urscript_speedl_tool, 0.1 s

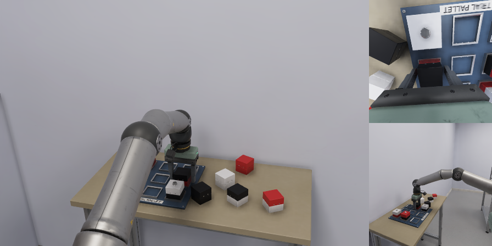R -37 743 1176, 0 100 2, -96 0 30, 70. Base. Camera 775, -2 41 91, 100 4 0

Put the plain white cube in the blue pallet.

speedl(in_tool([-0.001, 0.001, -0.068, 0.00, 0.00, 0.00]), a=5)
rq_move(93)
set_base([0.000, 0.000, 0.00])
